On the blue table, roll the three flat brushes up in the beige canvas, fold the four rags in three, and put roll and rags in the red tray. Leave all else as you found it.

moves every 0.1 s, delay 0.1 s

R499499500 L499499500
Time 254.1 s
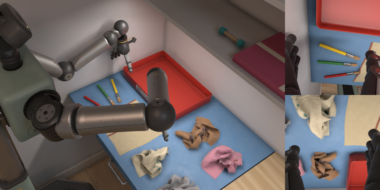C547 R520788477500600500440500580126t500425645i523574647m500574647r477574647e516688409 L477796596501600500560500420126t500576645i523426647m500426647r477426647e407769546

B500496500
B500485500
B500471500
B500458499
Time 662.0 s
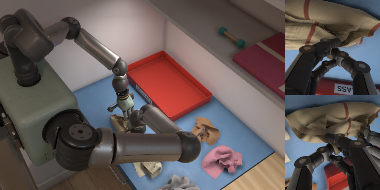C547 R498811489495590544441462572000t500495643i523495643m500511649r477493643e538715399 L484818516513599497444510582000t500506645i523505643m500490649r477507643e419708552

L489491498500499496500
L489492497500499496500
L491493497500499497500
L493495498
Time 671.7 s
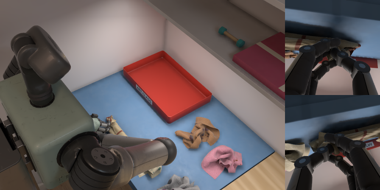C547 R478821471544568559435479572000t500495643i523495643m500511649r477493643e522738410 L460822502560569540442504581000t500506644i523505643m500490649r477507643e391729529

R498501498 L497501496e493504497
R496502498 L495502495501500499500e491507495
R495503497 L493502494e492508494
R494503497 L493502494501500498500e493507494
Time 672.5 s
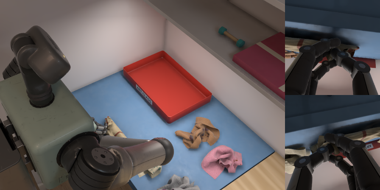C547 R475823470543568559435478573000t500495643i523495643m500511649r477493643e520739410 L456824499562567541442504581000t500506644i523505643m500490649r477507643e385735524

hold
hold
hold
Rt500508496i500502501m500487495r500502501 L500499500t500490494i500498500m500513494r500498500
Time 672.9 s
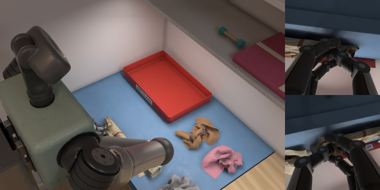C547 R475824470543568559435478572000t500495643i523495643m500511649r477493643e520739410 L455824499562567541442504581000t500506644i523505643m500490649r477507643e385735524

R500499498t500498499i500512503m500496496r500513503 L499499500t500500498i500488503m500503497r500488503e494498499
R501499497t500486501i500520503m500506497r500522503 L498499500t500513500i500480503m500493497r500477503e491499498
Rt500482502i500519502m500510498r500524502 L498500500t500517501i500480502m500489498r500481502e492499499
R501500497t500483502i500516501m500511499r500518501 L499499500t500516501i500484501m500489499r500482501e493499499
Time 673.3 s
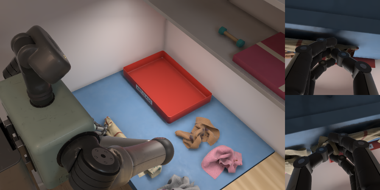C547 R475824469543568559435478573005t500489643i523508645m500513646r477507646e520739410 L455824499562567541441504581005t500511644i523491646m500488646r477493645e382735524

Rt500491501i500510501m500507500r500510501 L499499500t500509501m500493500r500489501e493498499
R501499497m500502500 L499499500m500498500e493498499
L498499500e493498499
R501499497 L498499500e493499499
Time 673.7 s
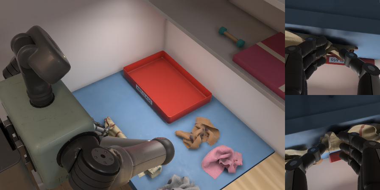C547 R476824469543568559435478573026t500477645i523520646m500521646r477520647e520739410 L455824500562567541441504581026t500522645i523480646m500479646r477479646e379734523

L499499500e494499499
hold
hold
hold
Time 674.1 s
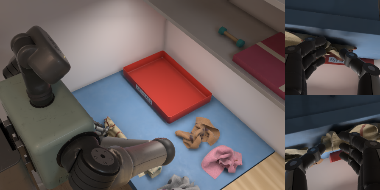C547 R476824468543568559435478573026t500477645i523521647m500521646r477520647e521739410 L454824500562567541441504581026t500522645i523479646m500479646r477479646e377734523

L500499499
R499499498 L499498499
R497494495 L496494497
R496489492 L493489494e490497498
R497487493497497499500 L494487494501503504500e487492500
R499487497494494499500 L498488496502506508500e491488504
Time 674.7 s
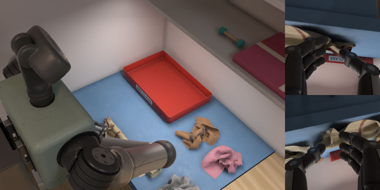C547 R475820466542569559433480572026t500477645i523521647m500521646r477521647e522741406 L452820499561568541443502582026t500522645i523479646m500479646r477479646e374732522

R502489499493491499500 L503490498503507511500
R504491500492490499500 L506492498503508512500
R505492502491490499500 L507493499503508513500
R504494502491490499500 L507493498503508513500
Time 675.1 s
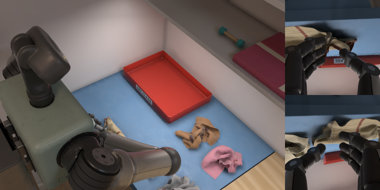C547 R476816467535576555424490564026t500477645i523521647m500521646r477521647e526742400 L454817499552577537454489588026t500522645i523479646m500479646r477479646e374727526

R504494502492490499500 L507493498503509512500
R505494502492491499500 L507495498503509512500
R505495502492491499500 L506496498503508512500
R505496502492491500500 L506495499503507511500
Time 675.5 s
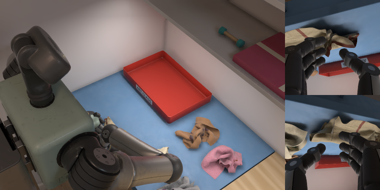C547 R477814468529582549415498552026t500477645i523521647m500521646r477521647e526745395 L457815498542584534468478592026t500522645i523479646m500479646r477479646e376722529

R504496502493491500500 L505495499502508510500
R503496502493491499500 L503496500500509508500
R503496502494490499500e505490508 L502497501499510507500
R504496503493488500500 L501497501498512508500
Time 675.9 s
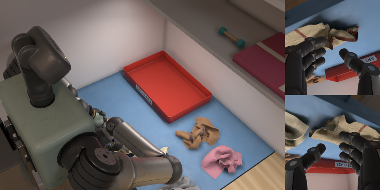C547 R479813469523587544408504539026t500477645i523521647m500521646r477521647e527744397 L459813499536588530484474595026t500522645i523479646m500479646r477479646e377719530

R506496503492487500500 L503497502498513509500
R506496504492487500500 L504497502498513510500
R505496504492487500500 L504497502498513510500
R505496504492487500500 L504497503499513510500
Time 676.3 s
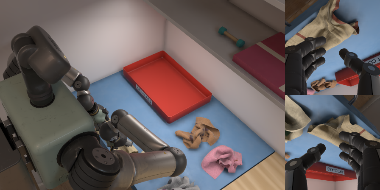C547 R481812471515592537402508520026t500477645i523521647m500521646r477521647e530738400 L461812501530593521506476597026t500522645i523479646m500479646r477479646e383718532

R504496504492487500500e507480513 L504497502499513509500
R504496505493487500500e507475517 L505497502499513509500
R505497505493487500500e505477515 L505497502498514509500
R504499503492487500500e503479515 L505498502498514509500
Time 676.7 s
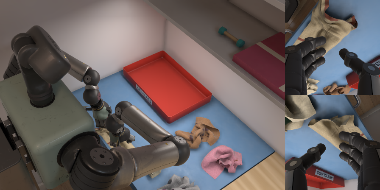C547 R483811474509595529401510499026t500477645i523521647m500521646r477521647e533729406 L463811502521597514528480594026t500522645i523479646m500479646r477479646e390718534

R504498503493486500500e502478515 L505498502498513508500e519494504
R504499504494486501500e503483510 L505499501498514506500e514493504
R504499504495486502500 L505499501497515504500
R504499503496485502500 L503499501497515504500
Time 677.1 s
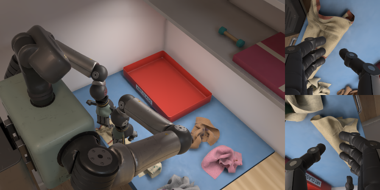C547 R485811475503598520403508477026t500477645i523521647m500521646r477521647e533721411 L465811503514599507549487586026t500522645i523479646m500479646r477479646e395716535

R503499504496485501500 L504498502497514503500
R503499504496486501500 L504499502497514503500
R503500504496485501500 L504499501497515504500
R503500504496485502500 L504499501497515504500
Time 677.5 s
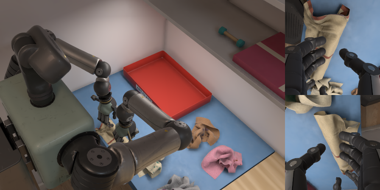C547 R486811478498599514410504456026t500477645i523521647m500521646r477521647e533719413 L467811504509600500568494573026t500522645i523479646m500479646r477479646e398715536

R503500503496486502500 L505499501497514504500
R502500502497489501500 L503499500497511503500
R501500501498492500500 L502499500498508502500
hold
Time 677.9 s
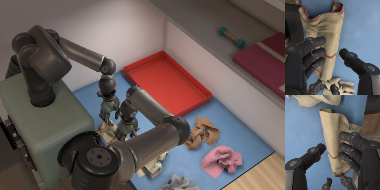C547 R487811479494600508419500441026t500477645i523521647m500521646r477521647e531716416 L468811505504600494580500561026t500522645i523479646m500479646r477479646e401715536

R499499499500499500500
hold
hold
R501499498 L500499498m500499500
R504497495501500501500 L501499496t500504500i500496500m500496500r500496500
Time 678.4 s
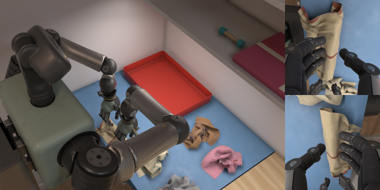C547 R487811479494600508420500440026t500477645i523521647m500521646r477521647e531716416 L468811505504600494580500560026t500522645i523479646m500479646r477479646e401715536

R507494492502501501500 L502499494501500501500t500508500i500492500m500493500r500493500
R511492487503501501500 L505499492t500511500i500490500m500490500r500490500
R514491484503501502500 L507499490501500501500i500492500m500492500r500492500
R516491483503501503500 L507500488501500502500e519502498
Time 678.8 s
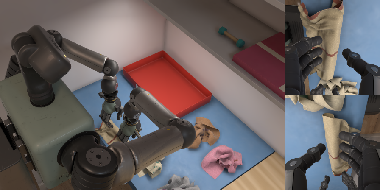C547 R492809475492599511419500441026t500477645i523521647m500521646r477521647e538715409 L470811502503600495580501560044t500531645i523470646m500470646r477470646e405716536

R516491483503502503500 L507501487501500502500e523499498
R516492484503502502500 L508501487501500502500e522499498
R516493484503501502500 L508501488501500502500e520499498
R517494484504500503500 L508503488500500502500e523497497
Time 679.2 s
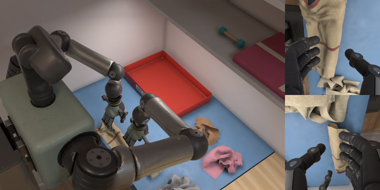C547 R499805468489598516418500443026t500477645i523521647m500521646r477521647e546714397 L474812498500600496580503560048t500534645i523468646m500468646r477468646e414716535

R518494484505500504500 L507505487500500502500e524497496
R518495483506500504500 L508507486501500502500e524501494
R518495484506500504500 L509508485501500502500e524502493
R514496487505500504500 L507507487500500502500e521500494
